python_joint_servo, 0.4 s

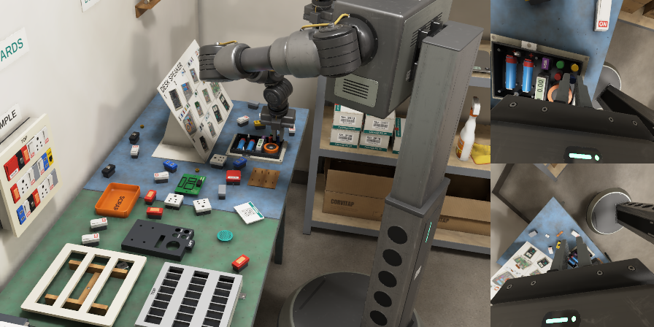R joints 118 39 -115 135 -70 10 97, 401 -255 325, 0 0 -100, -100 7 0, 17. L joints 72 5 -114 101 -53 -30 113, 394 -23 56, 11 -25 -96, -91 -41 0, 11. Torso joints 882. Base. Camera -475 1345 1045, 49 -66 -56, -80 -60 2
right.servo_j([2.055, 0.679, -2.007, 2.350, -1.228, 0.182, 1.691])
right.gripper.move(0.017)
left.servo_j([1.251, 0.079, -1.984, 1.755, -0.919, -0.516, 1.965])
left.gripper.move(0.011)
torso.move(0.882)
base.move(0.000, 0.000, 0.000)

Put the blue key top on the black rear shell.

right.servo_j([2.051, 0.683, -2.010, 2.333, -1.229, 0.184, 1.671])
left.servo_j([1.212, 0.072, -1.996, 1.689, -0.876, -0.513, 1.902])
left.gripper.move(0.000)
